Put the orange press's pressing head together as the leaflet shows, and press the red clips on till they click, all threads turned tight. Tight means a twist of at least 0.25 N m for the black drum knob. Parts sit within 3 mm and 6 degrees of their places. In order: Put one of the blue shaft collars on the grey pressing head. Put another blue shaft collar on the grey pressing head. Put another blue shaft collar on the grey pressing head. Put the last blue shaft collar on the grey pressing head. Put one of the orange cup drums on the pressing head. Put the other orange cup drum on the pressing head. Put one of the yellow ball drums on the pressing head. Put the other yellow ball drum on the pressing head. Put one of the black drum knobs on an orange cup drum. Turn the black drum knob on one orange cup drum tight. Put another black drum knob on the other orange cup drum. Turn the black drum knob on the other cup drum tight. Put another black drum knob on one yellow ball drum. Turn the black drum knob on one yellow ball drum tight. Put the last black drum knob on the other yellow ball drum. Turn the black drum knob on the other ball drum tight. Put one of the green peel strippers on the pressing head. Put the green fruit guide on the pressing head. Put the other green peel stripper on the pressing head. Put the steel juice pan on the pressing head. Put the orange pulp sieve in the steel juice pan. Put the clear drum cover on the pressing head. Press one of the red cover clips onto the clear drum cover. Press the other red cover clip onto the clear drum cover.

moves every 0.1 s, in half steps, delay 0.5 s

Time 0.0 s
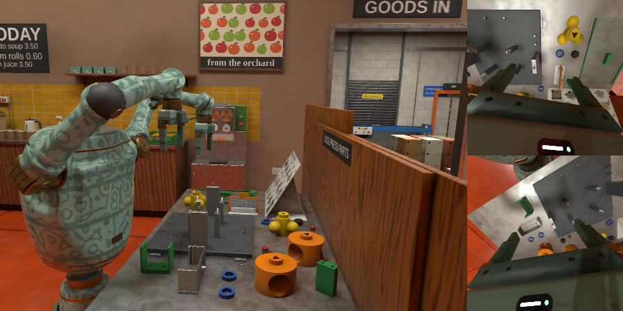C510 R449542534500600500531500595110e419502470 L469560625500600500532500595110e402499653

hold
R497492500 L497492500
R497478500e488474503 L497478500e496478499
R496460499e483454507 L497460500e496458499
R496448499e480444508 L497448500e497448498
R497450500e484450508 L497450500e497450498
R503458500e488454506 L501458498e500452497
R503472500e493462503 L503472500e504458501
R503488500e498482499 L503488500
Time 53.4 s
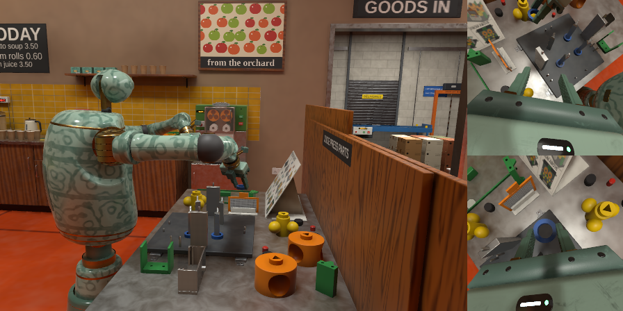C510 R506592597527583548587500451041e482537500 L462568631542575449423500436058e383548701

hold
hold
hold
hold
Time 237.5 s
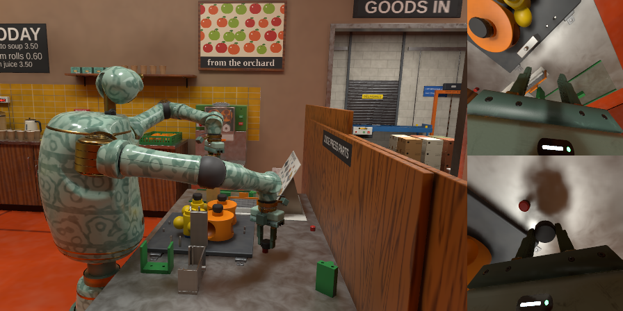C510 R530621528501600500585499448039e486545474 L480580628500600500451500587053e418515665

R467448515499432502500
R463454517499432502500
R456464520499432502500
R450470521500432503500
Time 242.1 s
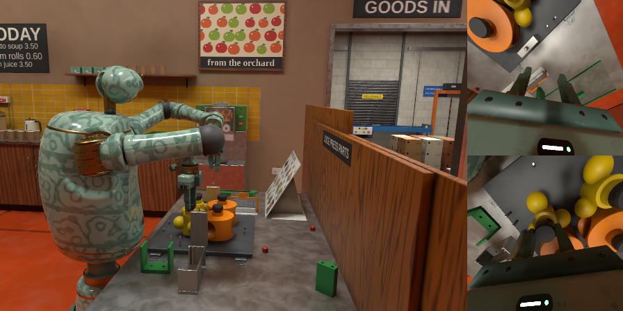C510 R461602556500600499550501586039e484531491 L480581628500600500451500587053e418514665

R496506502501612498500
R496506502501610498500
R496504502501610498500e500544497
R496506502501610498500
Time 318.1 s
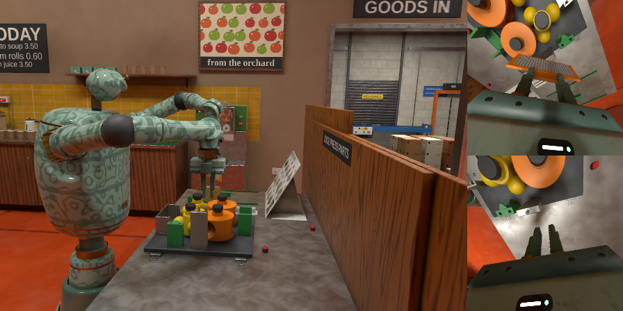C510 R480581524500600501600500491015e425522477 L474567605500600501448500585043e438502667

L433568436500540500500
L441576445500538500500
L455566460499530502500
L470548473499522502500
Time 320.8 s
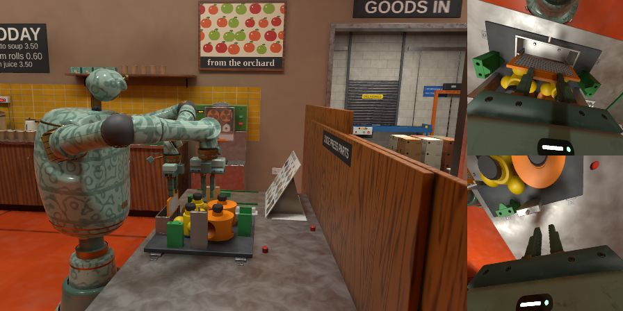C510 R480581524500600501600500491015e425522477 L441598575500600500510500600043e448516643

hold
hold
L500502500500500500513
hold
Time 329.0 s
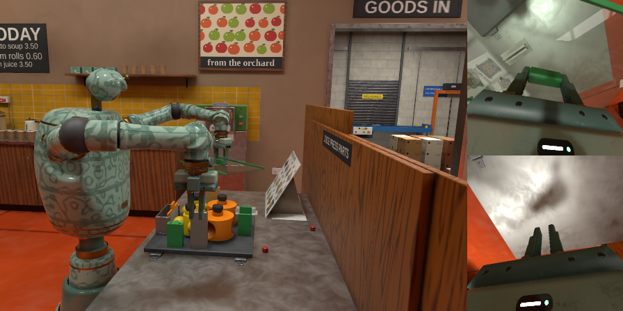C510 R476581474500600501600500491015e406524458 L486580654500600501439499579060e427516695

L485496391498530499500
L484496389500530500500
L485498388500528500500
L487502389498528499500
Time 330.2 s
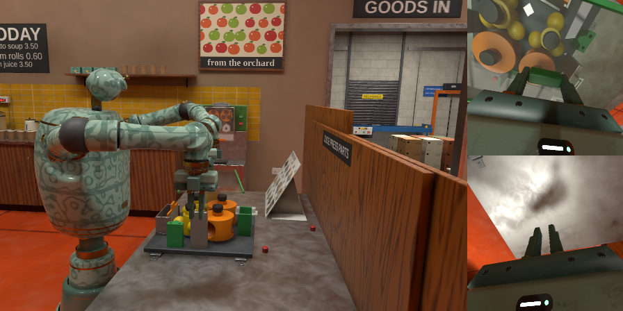C510 R476581474500600501600500491015e406524458 L477583585500600501498499600060e448516649

hold
hold
L497494500
hold
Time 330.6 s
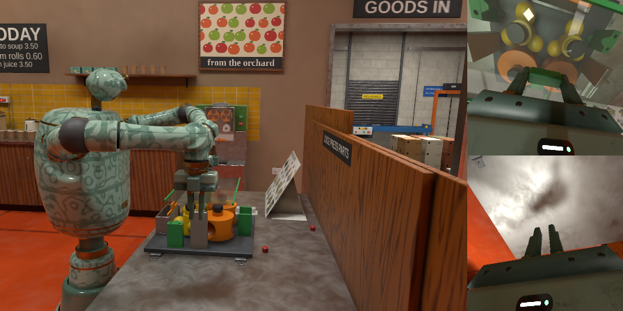C510 R476581474500600501600500491015e406524458 L475587572500600500509500600060e449518638

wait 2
L497506500
L497514500500502500500
L497516500
L500508500
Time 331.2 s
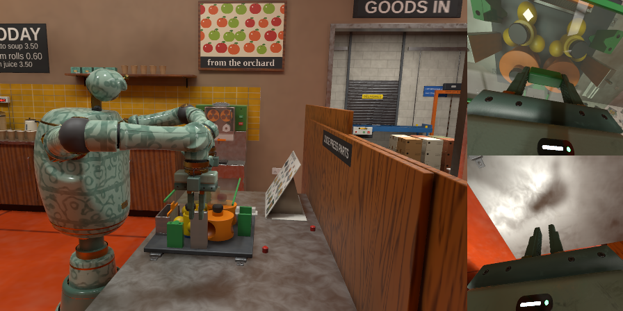C510 R476581474500600501600500491015e406524458 L475587572500600500509500600060e449518638

L497504500500498500500
L497504500
L497504500
L497504500500504500500
L499504502
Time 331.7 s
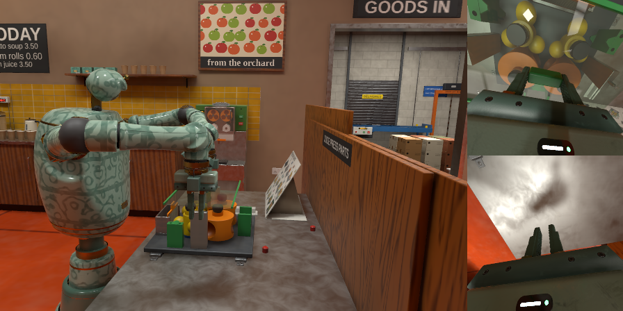C510 R477581474500600501600500491015e406524458 L475590572500600500510500600060e449520638

L497504500500500500500
L497506500
L497506500
L499504502
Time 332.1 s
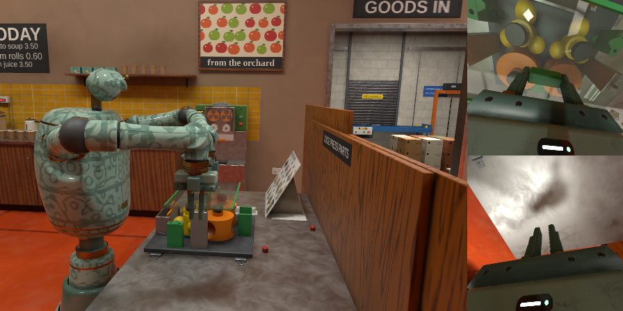C510 R477581474500600501600500491015e406524458 L475591572500600500509500600060e449521638

hold
hold
hold
L497498500500500500512
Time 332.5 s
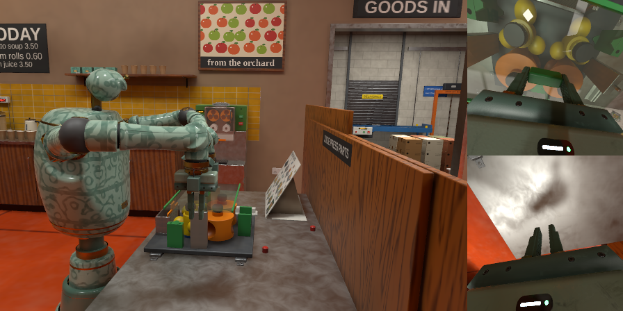C510 R476581474500600501600500491015e406524458 L475593572500600500509500600060e450522638

hold
hold
hold
R504500505500508500503 L500488500
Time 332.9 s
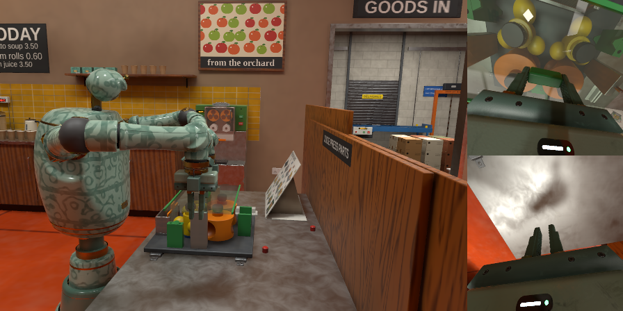C510 R476581474500600501600500491015e406524458 L475594572500600500509500600060e450523638

R511502515500522500500 L499468502
R520504527500538500504 L503448512
R527508534500550500500 L512434528
R531510539498558499504 L522442551
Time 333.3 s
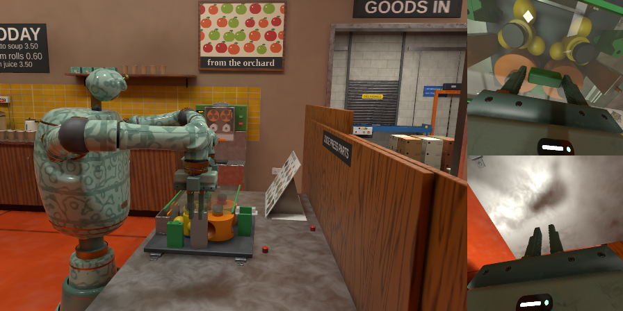C510 R476581474500600501600500491015e406524458 L475594572500600500509500600072e450523638

R534508542498562499500 L532468572
R534508542498562499505 L533490583
R534508542500560497500 L535498585
R532510541500560497504 L530500571
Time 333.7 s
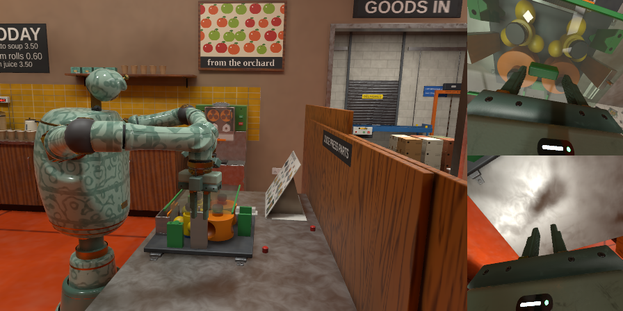C510 R480582478500600501594501467022e410525462 L476585575501600500509500600072e448517641

R532510541501562498500 L520500551
R531510539500562500504 L510498530
R531510539498560499500 L505498514
R531510539498560499504
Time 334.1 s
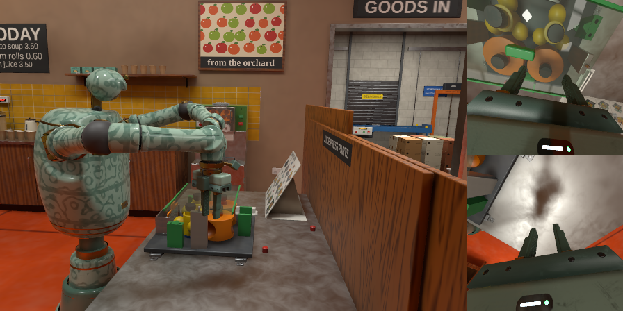C510 R488584487500600500571500429032e418526468 L483581591501600500509500600072e447515653

R531508539500560497500
R527506534501552498500
R520504524500538500500
R511504515500522500500
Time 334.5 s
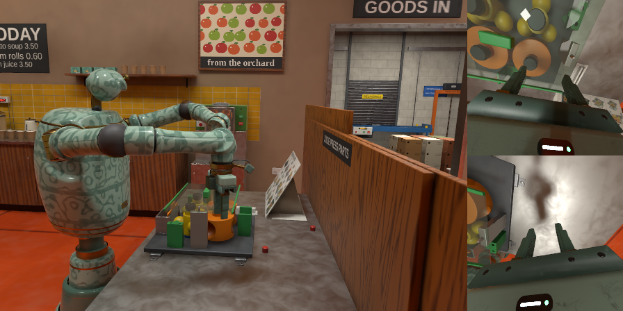C510 R494587495500600500533500406040e425529476 L486580598501600500509500600072e446515658

hold
R499498502498502499503
hold
hold
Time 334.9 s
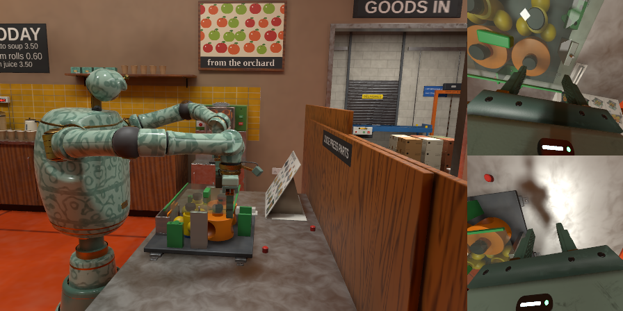C510 R500588502499600500496500400044e431531484 L487580598501600500509500600072e446515658

hold
hold
hold
hold
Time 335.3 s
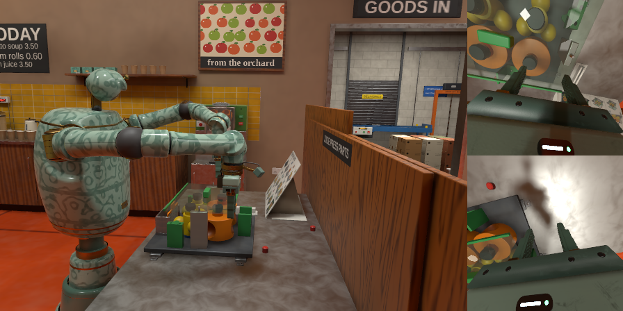C510 R501589503500600500492500400047e431531485 L486580598501600500509500600072e446515658

R498498499
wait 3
B501500503
B505499511
B510499522
B514499532
B517498540
B519498544
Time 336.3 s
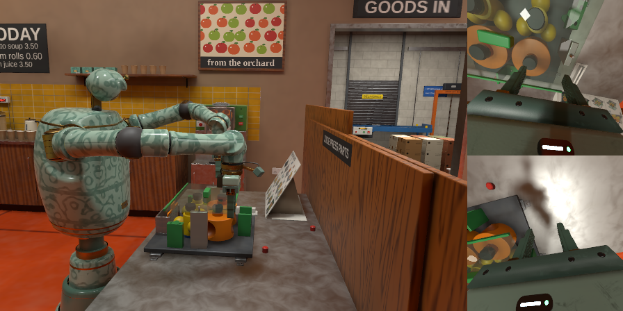C510 R501588503500600500492500400047e432531485 L486580598501600500509500600072e446515658

B520498546
B519498543
B516498537
B513499529
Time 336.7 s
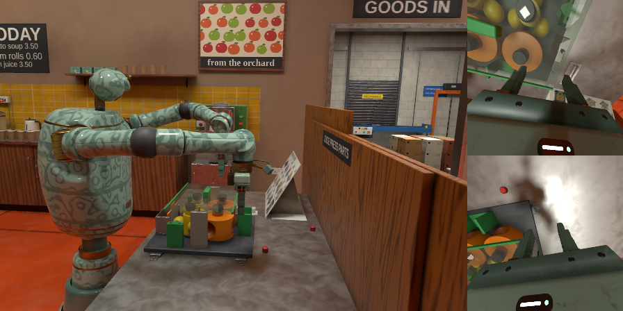C510 R513589515500600500501500400047e445531491 L490581609501600500501500600072e445515664

B508500518
hold
R498498499
hold
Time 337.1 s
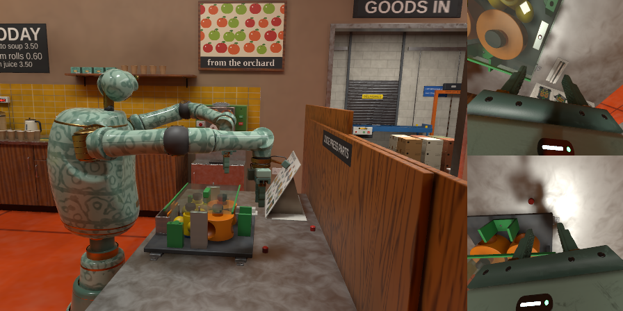C510 R528589534500600500513500401047e464531501 L494581624501600500488500599072e442515674

hold
hold
hold
hold
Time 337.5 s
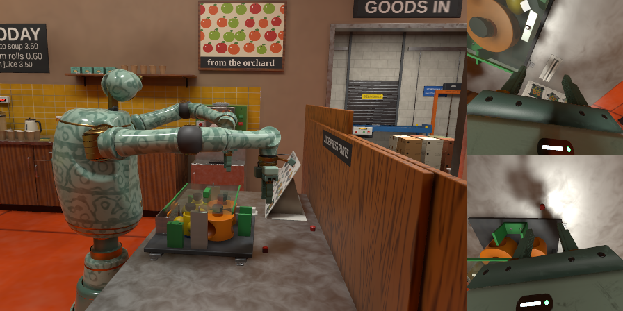C510 R531588540500600499517500401047e468531505 L494581628501600500485500599072e441515676

R497528500
R499560502
R499592502
R502606501500498500500
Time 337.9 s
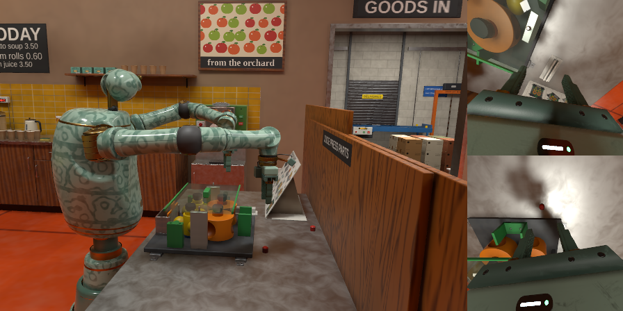C510 R531589539500600500517500401047e468531505 L494581628501600500485500599072e441515676

R499614502
R498608503
R499586502
R499560502
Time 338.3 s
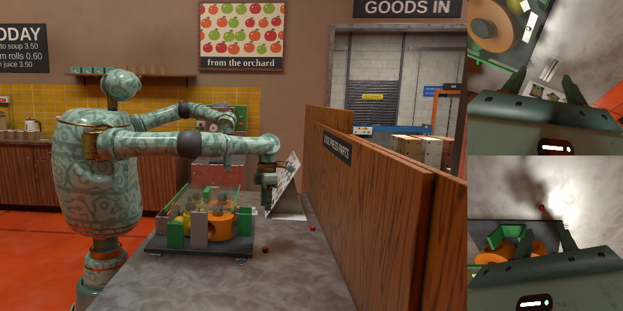C510 R531600540500600500516500401047e469537505 L494580628501600500485500599072e441515676

R497530500
R497510500
hold
hold
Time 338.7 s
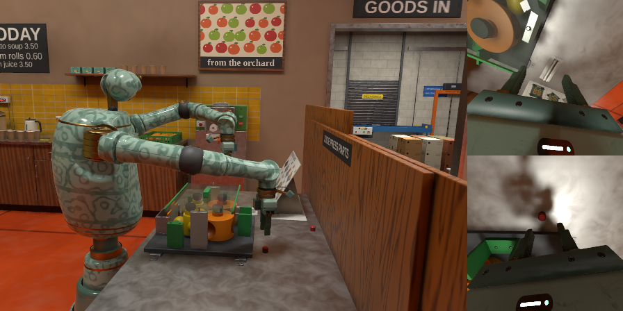C510 R531622540499600500517500401047e469550510 L494580628501600500485500599072e441515676

hold
R504522505
R506546509
R503554510
R502544504
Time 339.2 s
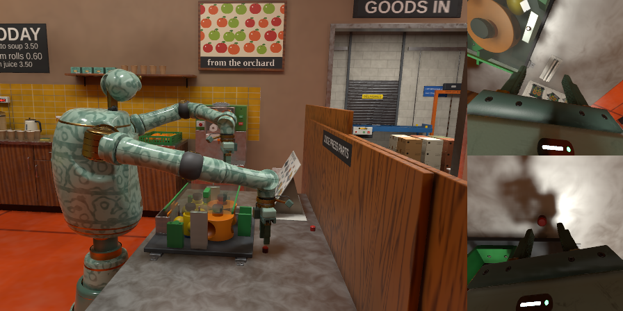C510 R531626540500600500517500401047e468552511 L494580628501600500485500599072e441515676

R500526500
hold
hold
R499498502500498500460
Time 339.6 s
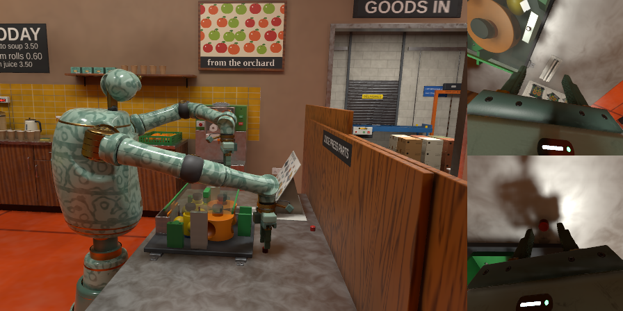C510 R532634542499600500517500401047e468557517 L494581628501600500485500599072e441515676

R498498499500498500460
R498498499500500500471
hold
hold
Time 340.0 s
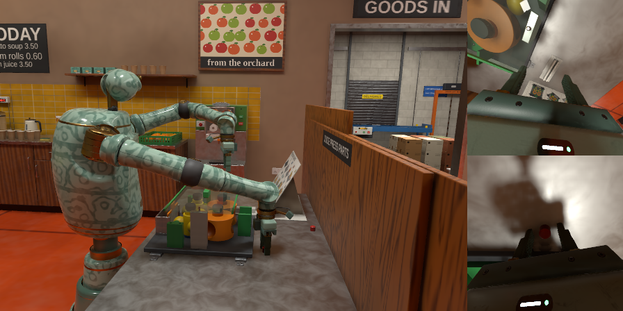C510 R533637542500600500517500401047e468559519 L494580628501600500485500599072e441515676

hold
R499470502501498498500
R496438499501496498500
R488410496500492500500
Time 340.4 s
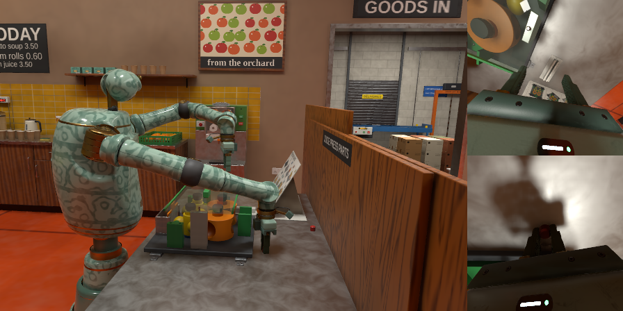C510 R532637542500600500517500401020e468559519 L494580628501600500485500599072e441515676

R481396496499486502500
R478386496499484502500
R474386496500482503500
R463390493502482501500
R451396492502480501500
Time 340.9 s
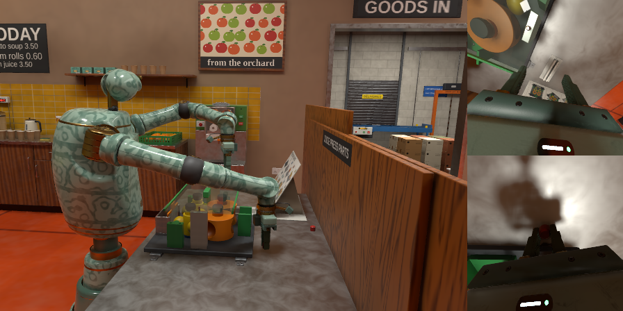C510 R532629542501600500519500402020e469552511 L494580628501600500485500599072e441515676

R431412490500480503500
R412430485500478503500
R400454482500480503500
R391474480500480503500
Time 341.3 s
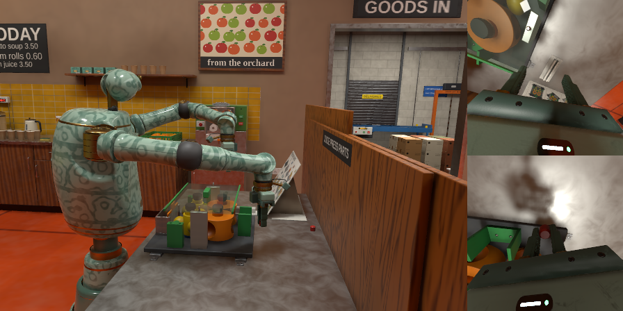C510 R527606541501600500531500405020e467538499 L494581628501600500485500599072e441515676

R386490479500482503500
R385496481500482503500
R385498481500482503500
R391500480499484502500
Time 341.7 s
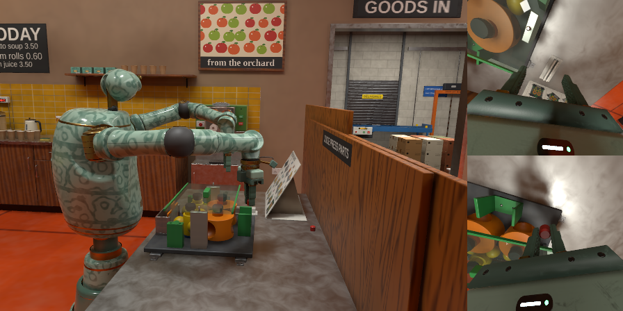C510 R511589538501600500546500411020e459529484 L494581628501600500485500599072e441515676

R413504484499486502500
R441506489500490503500
R471504496
hold
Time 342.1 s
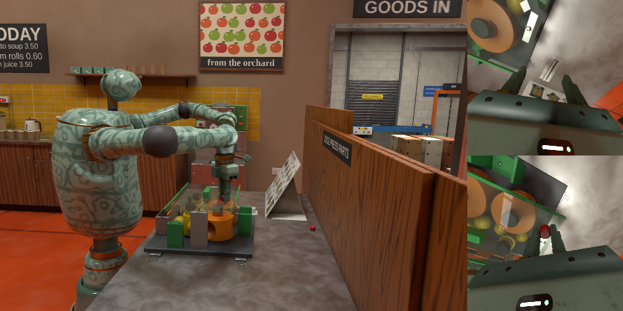C510 R488587534501600500557500418020e449529471 L494580628501600500485500599072e441515676

hold
hold
R498500499
hold
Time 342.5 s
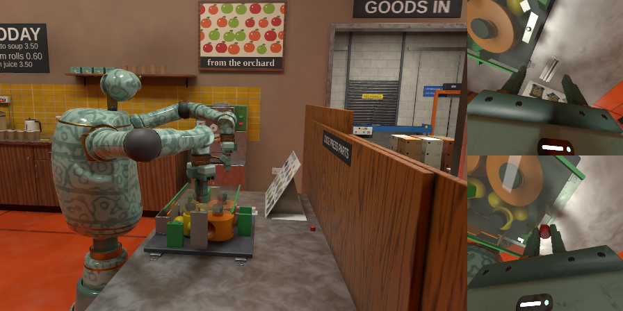C510 R472588530501600500564500423020e442530465 L494580628501600500485500599072e441515676

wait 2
R498512506
R499524509
R498530506
R499528502
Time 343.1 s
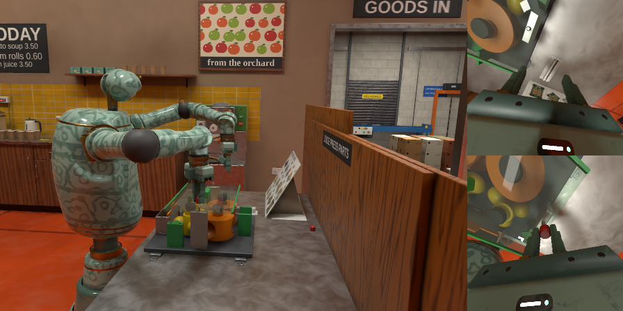C510 R472588530500600500564500423020e442530465 L494580628501600500485500599072e441515676

R499530502
R499530502
R497524500
hold
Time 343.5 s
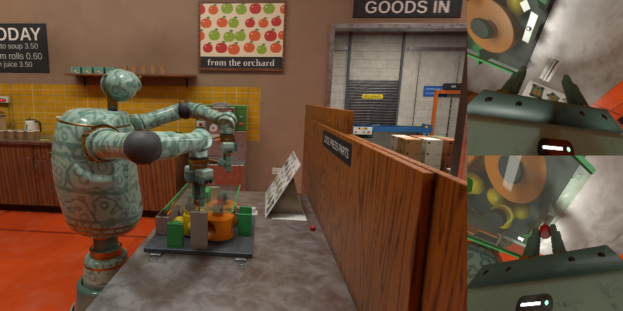C510 R472592531500600500564500423021e444532465 L494580628501600500485500599072e441515676

hold
hold
hold
R499508502
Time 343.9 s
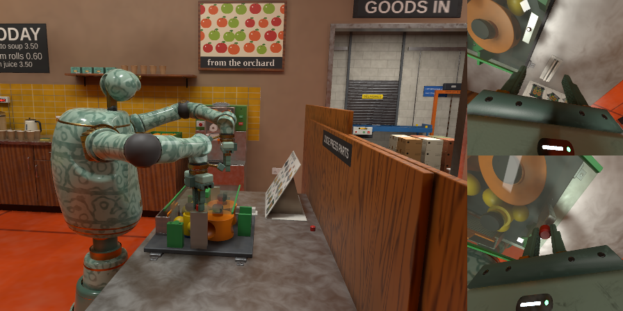C510 R472595531501600501564500423021e444533465 L494580628501600500485500599072e441515676

R499498502
R498496503
hold
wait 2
R498496503500498500513
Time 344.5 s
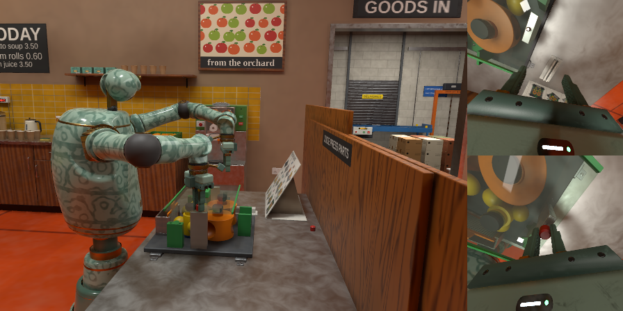C510 R472595531500600500564500423020e444533465 L494581628501600500485500599072e441515676

hold
hold
R498498499
R501494498500502500500
R506474499501504498500
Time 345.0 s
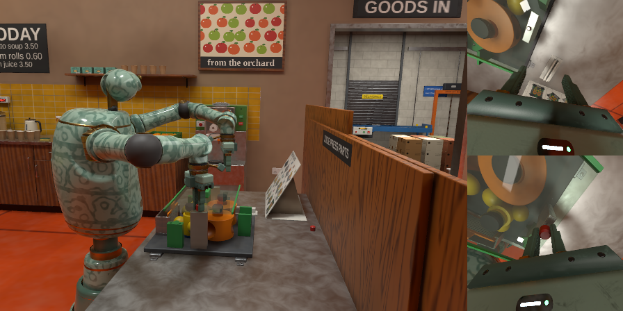C510 R472595531500600500564500423025e444533465 L494580628501600500485500599072e441515676

R516450502504506495504
R548442502509518487500
R584448504515530476500
R606468503517538470500
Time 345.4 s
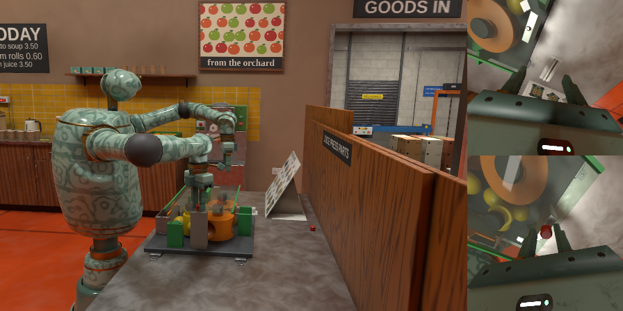C510 R471594532500600500565500424033e444533465 L494580628501600500485500599072e441515676

R615488502516538467505
R618498501515538466500
R618498501511538464500e522510518
R616506500510538463500e525508523
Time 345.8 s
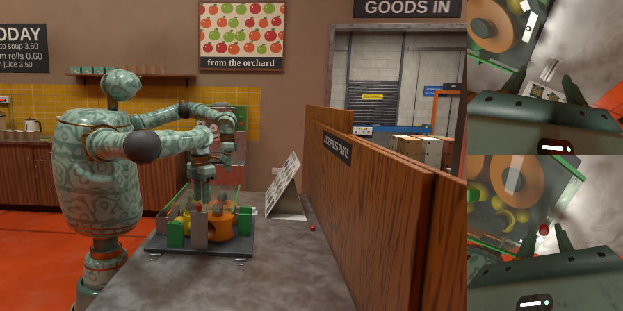C510 R479585532507600505557500418037e443530465 L494580628501600500485500599072e441515676

R614516499507540460503e532520531
R604536496504540461500e534532535
R590552496501538461500
R564552497499530467500
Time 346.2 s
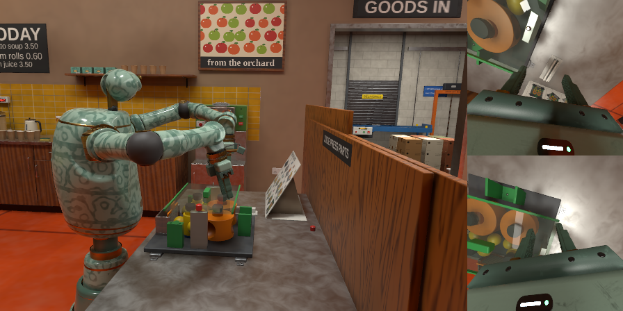C510 R503582533531594511532500405042e446533468 L494580628501600500485500599072e441515676

R537540500499520477500
R517522500499510487500
hold
hold
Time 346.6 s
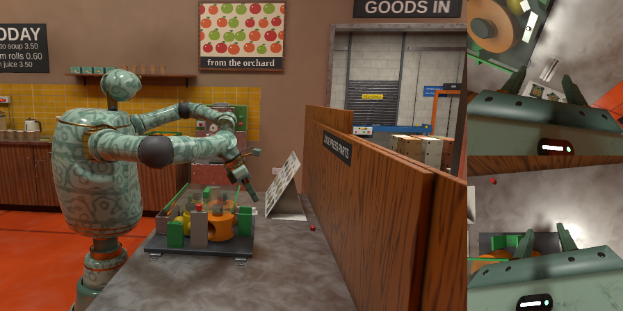C510 R526587532556583502503500400045e453538475 L494580628501600500485500599072e441514676

hold
hold
hold
hold
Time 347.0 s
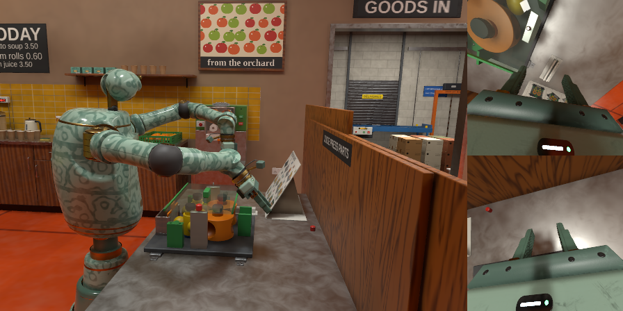C510 R534594532566574493490500400045e455542478 L494580628501600500485500599072e441514676

R497500500
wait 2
R500500500
hold
B503501506
B507503515
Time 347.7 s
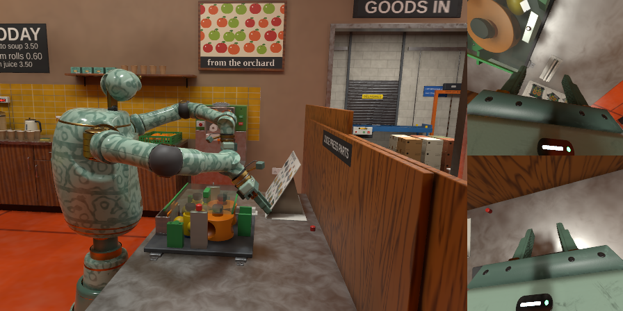C510 R533594532567574494490500400045e455542478 L494580628501600500485500599072e441514676

B512506526
B516509536
B519510543
B521511546
B522511547
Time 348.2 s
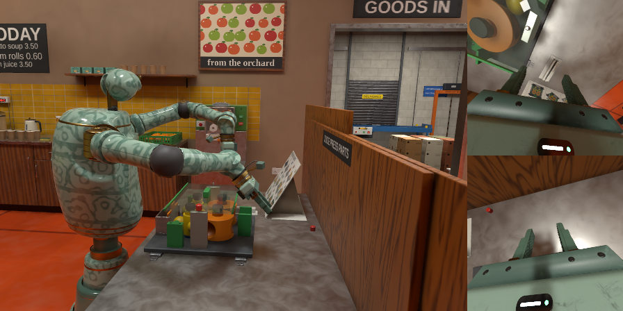C510 R535594536567574495492500400045e459542480 L494580631501600500483500599072e440514678

B521511546
B519509542
B515508534
B511506524
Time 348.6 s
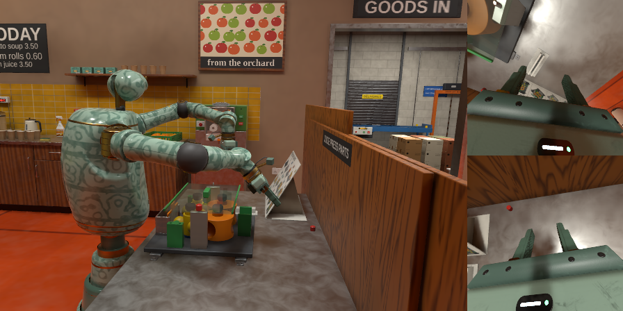C510 R546594561567574503504500400045e477542497 L495580651501600500472500596072e435514691

B506503513
hold
hold
hold
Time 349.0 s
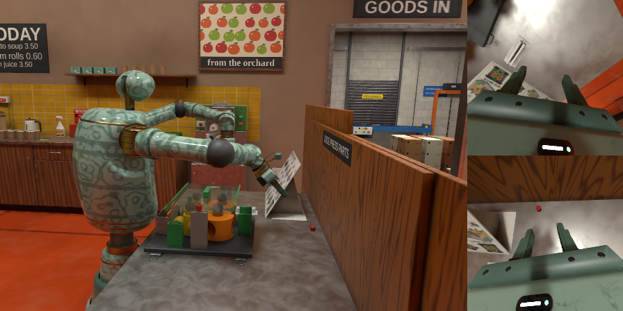C510 R555595589566574511516500401045e494542516 L493581671501600500460500592072e428514704

hold
hold
hold
hold
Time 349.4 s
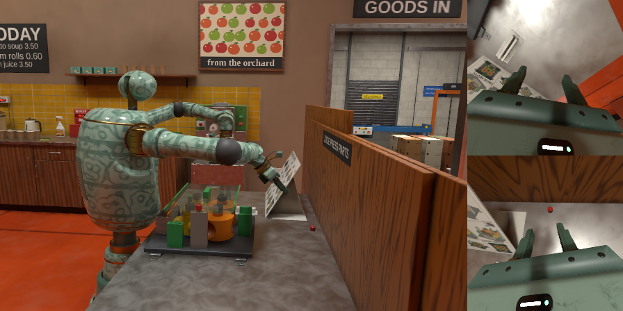C510 R556594593566574512518500402045e496542520 L492580675501600500458500591072e427514706

R514516501
R535536503
R554554504
R565564503
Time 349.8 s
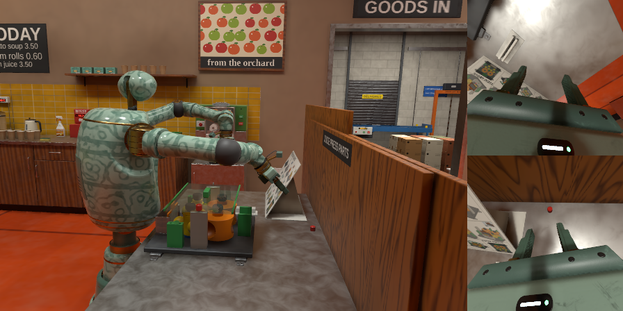C510 R556594594566574512518500402045e496542520 L492581675501600500458500591072e427514706

R569570503
R569570503
R569568503
R565564503498500499500
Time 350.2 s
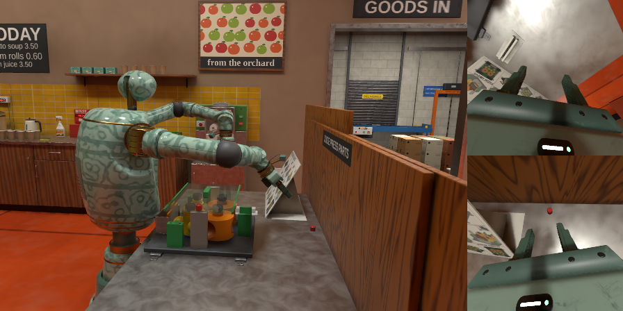C510 R563601594566575512518500402045e497546523 L492580675501600500458500591072e427514706

R550552502
R533534502
R517516500
hold
